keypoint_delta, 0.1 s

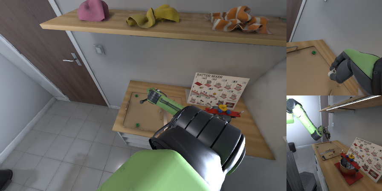R 59 625 455, 13 98 13, -15 -11 98, 7, tips 14 33 124, 24 55 125, 6 55 125, -10 43 55. Base. Head -41 53. Camera 800, 0 80 61, 100 0 0

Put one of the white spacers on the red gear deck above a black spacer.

R504477549503498505511499492t503516495i498492497m500492496r500499501 B500500500 E500500
